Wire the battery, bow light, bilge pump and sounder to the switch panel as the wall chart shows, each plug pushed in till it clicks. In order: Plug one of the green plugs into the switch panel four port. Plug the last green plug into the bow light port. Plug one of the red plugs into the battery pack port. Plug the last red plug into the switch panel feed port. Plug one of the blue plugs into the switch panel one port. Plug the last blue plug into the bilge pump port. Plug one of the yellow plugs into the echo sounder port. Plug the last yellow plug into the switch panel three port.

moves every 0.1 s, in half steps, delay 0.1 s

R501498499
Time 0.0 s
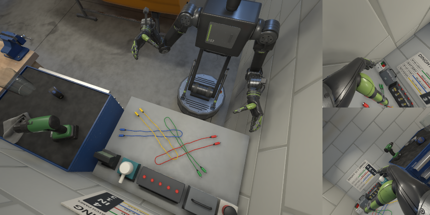C568 R469655387550501413414488450096t515488623i521606624m504606625r487607622l472604602e487728464 L590693301421512440439493579096t515512623i521394624m504394625r487393622l472396602e642737400

Rm500498500 L501500499
Ri498500500m500481499r500489501l500498501
Ri496500500m500456485r500458494l502476507
Ri495500500m502446462r502437467l506446496
Rm502461457r503451448l507440468
Ri498500500m502484470l505463455
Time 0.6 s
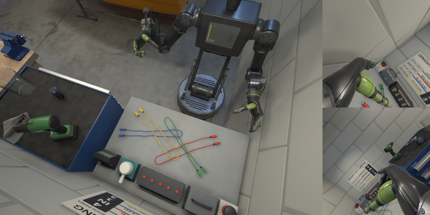C568 R469655387550501413414488450076t515488623i517605624m505552598r489549601l476560605e487728464 L590693301421512440439493579096t515512623i521394624m504394625r487393622l472396602e642737400

Rl501490466
Rm500499494
Rm500500496r500500498l500502495
R503494500r500501496l501501497 L501494501
R501482501r500501496e500484500 L501482501e500484500
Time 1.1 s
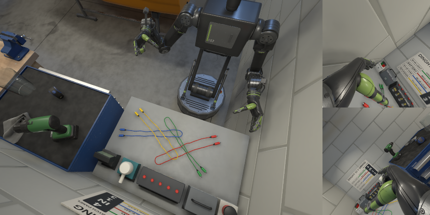C568 R469655387550501413414488450072t515488623i515606624m506544575r490539569l478539561e487728464 L590693301421512440439493579096t515512623i521394624m504394625r487393622l472396602e642737400

R500468500r500500498l500500499e503468500 L501468499e501466501
R501454499r500500499e499456501 L501454499e499456499
R501446499e489452500 L501448499e498456491
R501450499e493454498 L500452500e497458494
R501456499e499458499 L500456500e500458500
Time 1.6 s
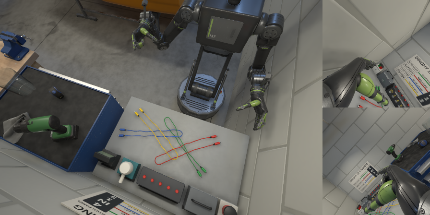C568 R469644387550501413414488450072t515488623i515606624m506544575r490540566l479539560e485719464 L590682301421512440439493579096t515512623i521394624m504394625r487393622l472396602e642729398

R503458500e501460499 L503458500e500458500
R503460500e503462500 L503460500e501460501
R501460501e501462501 L501462501e501460501
R501458501e500460500 L500460500e500460500
R503464500e506464500 L501464499e501460504
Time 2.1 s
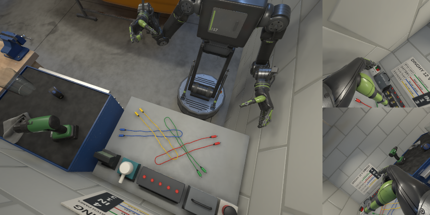C568 R469633387550501413414488450072t515488623i515606624m506544575r490540566l479539560e485708464 L590671301421512440439493579096t515512623i521394624m504394625r487393622l472396602e642718398

R503474500e515472502 L503476500e502464511
hold
hold
R501498501 L501498501
hold
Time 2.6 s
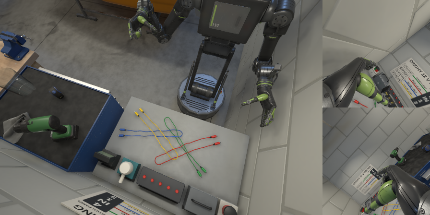C568 R469629387550501413414488450072t515488623i515606624m506544575r490540566l479539560e487702464 L590667301421512440439493579096t515512623i521394624m504394625r487393622l472396602e642711400

hold
B501499500
B508494501
B520486502
B533478502
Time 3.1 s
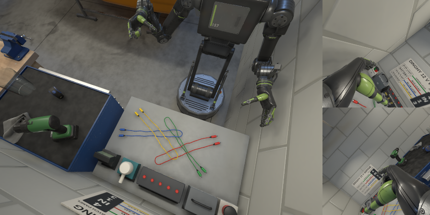C568 R469628386550501413414487450072t515488623i515606624m506544575r490540566l479539560e485702463 L589666301421511440439493579096t515512623i521394624m504394625r487393622l472396602e641711399

B541472502
B545470503
B542472503
B536475503
B526482502
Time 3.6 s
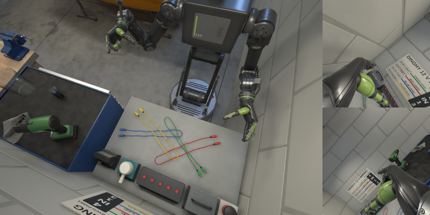C568 R444630368551501414415488449072t515488623i515606624m506544575r490540566l479539560e464702448 L565667284422512439438493578096t515512623i521394624m504394625r487393622l472396602e620711385

B512492501
hold
hold
hold
hold
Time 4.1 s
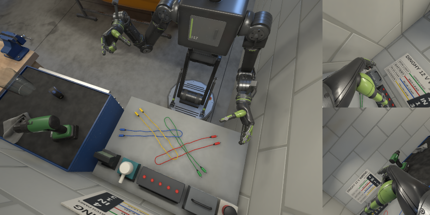C568 R442628366551501414415487449072t515488623i515606624m506544575r490540566l479539560e457702443 L564666282422511439438493578096t515512623i521394624m504394625r487393622l472396602e614711381

hold
hold
hold
hold
hold
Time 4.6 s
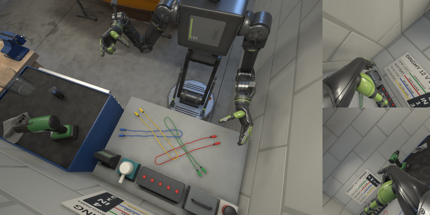C568 R440629365551501414415488449072t515488623i515606624m506544575r490540566l479539560e457702443 L562667281422512439438493578096t515512623i521394624m504394625r487393622l472396602e613711380

hold
R504498499499498496500
R510500496498494489500e504502504
R517500495495490480500e507502510
R523498495495486472500e508502512
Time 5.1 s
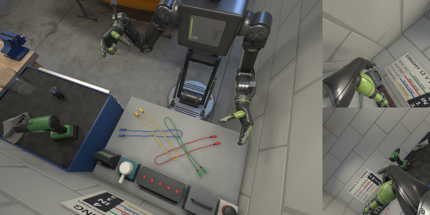C568 R442629365554497416416493447072t515488623i515606624m506544575r490540566l479539560e457702443 L562667281422512439438493578096t515512623i521394624m504394625r487393622l472396602e613711380

R526498495494480464500e511504512
R527500494492478456500e515504516
R529500493494476446500e516506520
R530500494495472439500e518504522
R527500497494470432500e522504524
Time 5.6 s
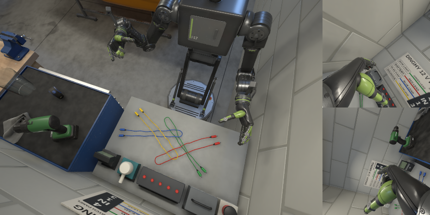C568 R449628363562467429432522430072t515488623i515606624m506544575r490540566l479539560e460703447 L562667282422512439438493578096t515512623i521394624m504394625r487393622l472396602e613711380

R524502497496466422500e523506528
R520506498499464414500e524504529
R513510499502464408500e527502532
R506514497504462398500e528502534
R500522497506460391500e530500535
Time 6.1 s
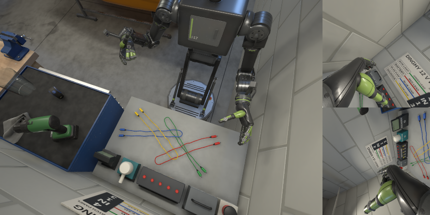C568 R453628363535423447492554416072t515488623i515606624m506544575r490540566l479539560e467705455 L562666282422512439438493578096t515512623i521394624m504394625r487393622l472396602e613711381

R493532495506460388500e531498537
R489542494509460383500e532496538
R488554492511458376500e535494538
R488566492509460374500e535492538
R488578492509462372500e537490540
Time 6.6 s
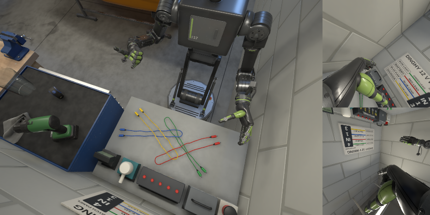C568 R447640361464428440572519434072t515488623i515606624m506544575r490540566l479539560e476704465 L562666282422512439438493578096t515512623i521394624m504394625r487393622l472396602e613711380

R493588493510464366500e537488540
R502594496508468367500
R510600499507472369500
R517604504507476369500
R527604508507482371500
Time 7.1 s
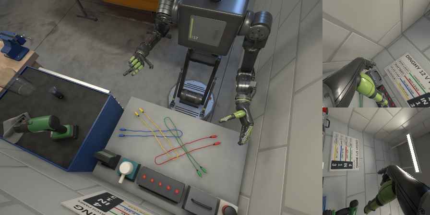C568 R446669359440506420553428455072t515488623i515606624m506544575r490540566l479539560e486700476 L563666282422512439438493578096t515512623i521394624m504394625r487393622l472396602e613711381

R533604513506488374500
R540598517506494377500
R546592520506498383500
R549586523506504391500e527476529
R550578525507508401500e522476526
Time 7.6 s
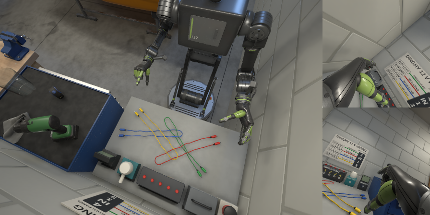C568 R459698364489556418458422453072t515488623i515606624m506544575r490540566l479539560e495694485 L563666282422512439438493578096t515512623i521394624m504394625r487393622l472396602e613711381

R550570527508510405500e520476525
R550562527508512414500e519478521
R549554526509512424500e516480518
R543546523508512432500e512482516
R537536520508512444500e509484513
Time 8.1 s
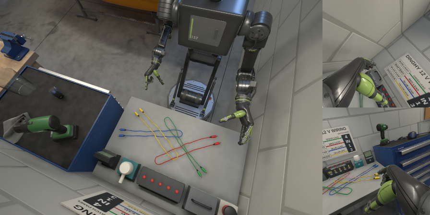C568 R474716371528553420411483457072t515488623i515606624m506544575r490540566l479539560e502688492 L563666282422512439438493578096t515512623i521394624m504394625r487393622l472396602e613711380

R533530518507510455500e508486512
R525522515507508466500e505488509
R518514511505506476500e504492507
R511508506503504486500
hold
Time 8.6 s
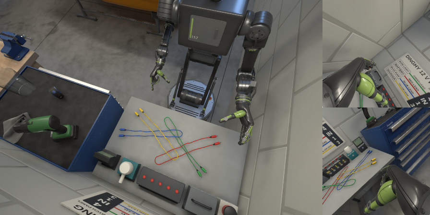C568 R482723375539546420408518465072t515488623i515606624m506544575r490540566l479539560e504684494 L563666282422512439438493578096t515512623i521394624m504394625r487393622l472396602e613711381

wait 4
R499498499
hold
hold
L498516510503502497500t500497501i500503501m500504500r500504500l500502501
L499536523504504496500t500489501i500512501m500512500r500512500l500509505
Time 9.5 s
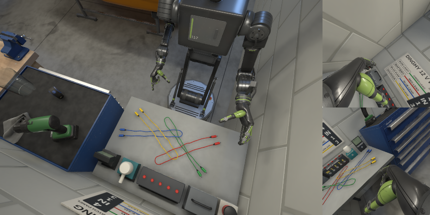C568 R482723375539546420408519466072t515488623i515606624m506544575r490540566l479539560e504684494 L563667282422512439438493578096t515512623i521394624m504394625r487393622l472396602e613711380

L500556535506506495500t500488501m500512500r500512500l500508504
L500568544507508490500t500488500i500511500m500512500r500512500l501507503
L500576547507508490500t500489500i500511500m500512500r500512500l501511503e537490572
L499578550509508492500t500488500i500512500m500512500r500512500l500513502
L502576555512510492500t500487500i500511500m500512500r500512500l499511500
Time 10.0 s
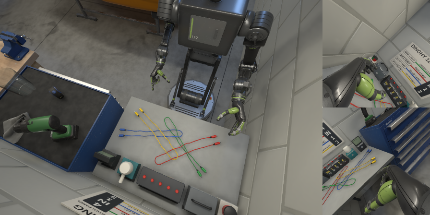C568 R482723375539545420408519466072t515488623i515606624m506544575r490540566l479539560e504684494 L563685293419522445442493581065t515494625i521414626m504414625r488413622l473413610e620710396

L505570561510510491500t500489500i500511500m500512500r500512500
L506568565510508491500t500490500i500512500m500512500r500512500l500508499
L507564567510508493500t500491500i500506500m500505500r500505500l500504500
L509560568510508493500t500497500i500506500m500505500r500505500l500505500e536460568
L510560573512508492500t500496500i500503500l500504500
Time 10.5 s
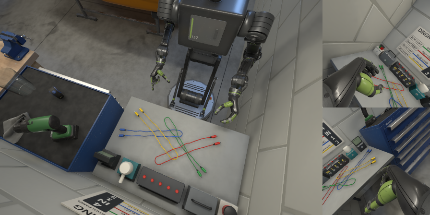C568 R482723375539545420408519466072t515488623i515606624m506544575r490540566l479539560e504684494 L565705312417533454448488585033t515477625i521429626m504429625r488429622l473426609e629703418

L511552574510508493500t500497499i500503499m500502499l500503500
L514544577510508493500t501488497i500507498m500503499
L514540577512508495500t500499500i500499500m500501500
L513536570510508496500i500498501m500500501
L511530556507506496500
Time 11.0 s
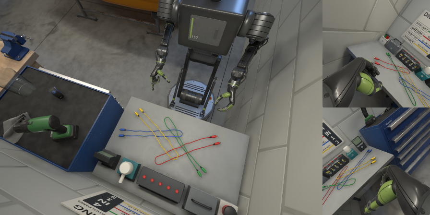C568 R482723375539545420408519466072t515488623i515606624m506544575r490540566l479539560e504684494 L568719334417542464454483587023t515471624i521434625m504433625r488432622l472429609e636690436

L507520537506504497500
L502510517
L500504506
hold
hold
hold
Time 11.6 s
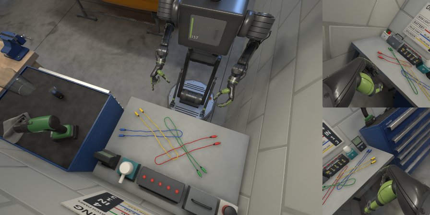C568 R482723375539545420408519466072t515488623i515606624m506544575r490540566l479539560e504684494 L570723342417544467456481588027t515474624i521432626m504432626r488432622l472429609e638682443

hold
L499498496
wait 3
B501500502
B502499508
B503499517
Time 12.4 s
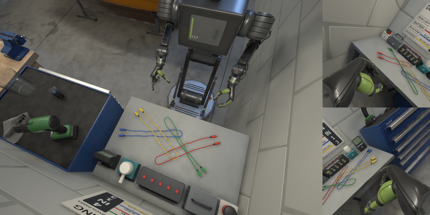C568 R482723375540545420408519465072t515488623i515606624m506544575r490540566l479539560e504684494 L570723341417544467455481587027t515474624i521432626m504432626r488432622l472429609e638683442

B505498527
B507498536
R497500497 B509498544
B511497552
B512496558
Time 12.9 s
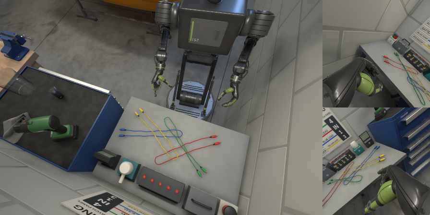C568 R487723363550545426414519453072t515488623i515606624m506544575r490540566l479539560e494684485 L578723341422544456444481581027t515474624i521432626m504432626r488432622l472429609e633683449

B513496563
B514496569
B515496573
B516496577
B516496578
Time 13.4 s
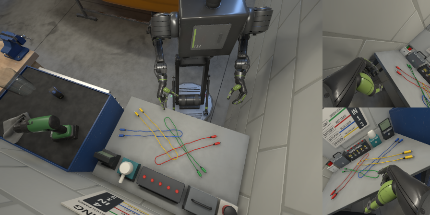C568 R500723342567545441429519433072t515488623i515606624m506544575r490540566l479539560e476684463 L594723344436544438425481564027t515474624i521432626m504432626r488432622l472429609e619683463

B516496581
B516496580
B516496578
L501500499 B516496577
B515496572
